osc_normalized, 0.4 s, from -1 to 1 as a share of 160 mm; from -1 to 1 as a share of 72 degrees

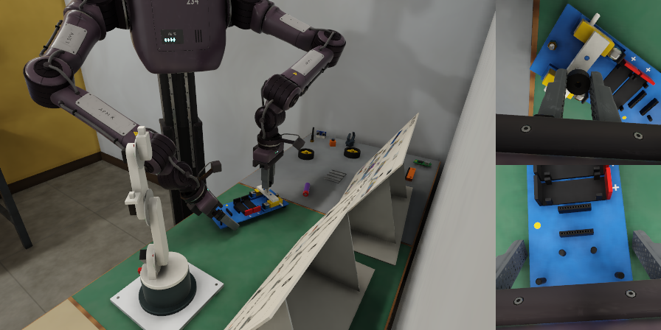R 431 19 22, -10 61 -79, 99 16 0, 110. L 408 166 85, 0 0 -100, 63 -78 0, 23. Base. Camera 1122 -178 546, -83 32 -45, 36 93 0

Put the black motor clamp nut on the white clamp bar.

[0.000, 0.000, 0.000, 0.000, 0.000, 0.000, -0.55, 0.000, 0.000, 0.000, 0.000, 0.000, 0.000, 0.73, 0.000, 0.000, 0.000]
